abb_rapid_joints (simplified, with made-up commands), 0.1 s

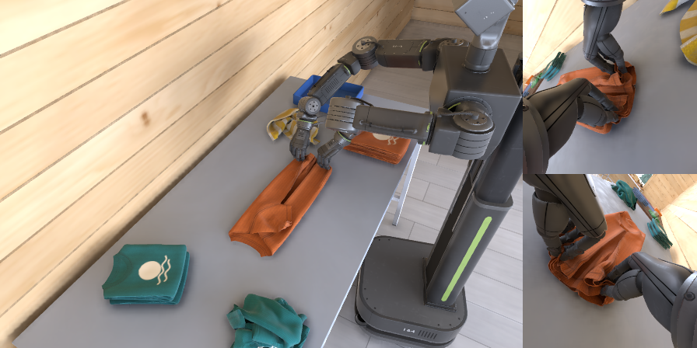R joints 78 31 -109 80 114 -34 -50, 524 -57 20, 0 0 -100, 16 99 0, 0, tips 13 33 105, 18 45 106, 4 45 105, -11 39 102, -23 41 92. L joints 89 -7 -128 95 59 -81 145, 434 -43 19, 0 0 -100, -87 -50 0, 0, tips 11 -34 105, 17 -44 106, 3 -46 106, -11 -39 103, -24 -40 92. Torso joints 740. Base. Camera 334 1044 981, 23 -69 -68, -96 -27 -5
T_ROB_R: MoveAbsJ [77.7,30.7,-109.1,80.2,114.0,-33.5,-49.6], v10, fine, tool0;
T_ROB_R: g_MoveTo 0.0;
T_ROB_R: Set_thumb [12.6,33.0,105.2];
T_ROB_R: Set_index [17.9,45.2,105.6];
T_ROB_R: Set_middle [3.7,45.1,105.1];
T_ROB_R: Set_ring [-10.6,38.9,102.1];
T_ROB_R: Set_little [-22.9,40.5,91.8];
T_ROB_L: MoveAbsJ [88.9,-7.2,-128.0,95.2,58.9,-81.3,145.3], v10, fine, tool0;
T_ROB_L: g_MoveTo 0.0;
T_ROB_L: Set_thumb [11.3,-34.0,105.1];
T_ROB_L: Set_index [17.3,-43.9,105.9];
T_ROB_L: Set_middle [3.2,-45.5,105.6];
T_ROB_L: Set_ring [-10.7,-38.5,102.7];
T_ROB_L: Set_little [-23.6,-40.0,91.6];
Set_torso [740.1];
Set_base [0.0,0.0,0.0];

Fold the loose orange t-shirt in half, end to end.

T_ROB_R: MoveAbsJ [79.5,30.9,-108.6,80.7,114.5,-35.1,-48.7], v80, fine, tool0;
T_ROB_R: Set_thumb [16.8,67.7,85.7];
T_ROB_R: Set_index [15.8,27.7,96.6];
T_ROB_R: Set_middle [4.1,35.7,100.3];
T_ROB_R: Set_ring [-10.4,39.6,102.5];
T_ROB_R: Set_little [-23.6,40.9,91.7];
T_ROB_L: MoveAbsJ [91.9,-7.0,-127.7,97.8,61.0,-81.3,146.0], v150, fine, tool0;
T_ROB_L: Set_thumb [17.4,-69.1,85.2];
T_ROB_L: Set_index [16.1,-24.9,96.6];
T_ROB_L: Set_middle [3.7,-36.0,100.1];
T_ROB_L: Set_ring [-10.6,-38.6,102.2];
T_ROB_L: Set_little [-23.5,-40.6,91.5];
Set_base [0.0,-0.1,0.0];
